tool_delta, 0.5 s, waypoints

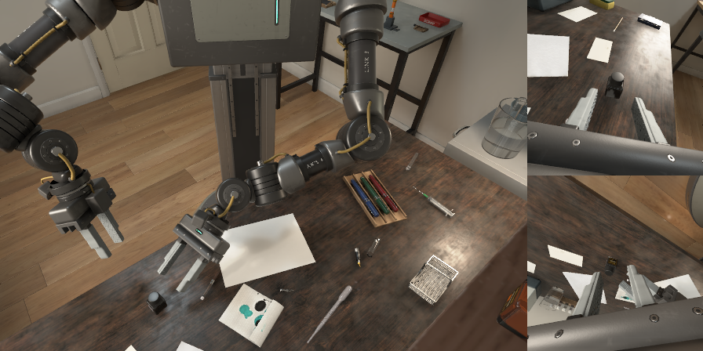R -300 581 390, 31 90 -31, 18 26 95, 36. L -186 661 362, -57 47 -67, -76 0 65, 50. Base. Camera 707, 0 71 71, 100 0 0

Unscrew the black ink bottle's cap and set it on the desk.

R446466517491530575500 L498499501500500500500 B500500500
